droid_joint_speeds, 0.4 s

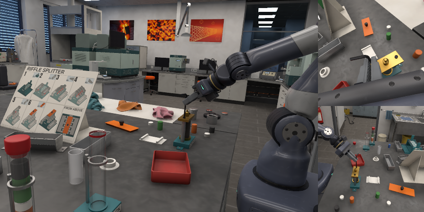R joints -13 -15 129 -46 24 58, 397 9 182, 77 -13 -63, -17 -99 0, 5. Torso joints 490. Base. Camera 126 781 341, 44 -87 -22, -89 -46 5

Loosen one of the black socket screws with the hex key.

[0.39, -0.06, 0.03, 1.53, -0.32, -1.95, 1.00, 0.000, 0.000, 0.000, 0.000]
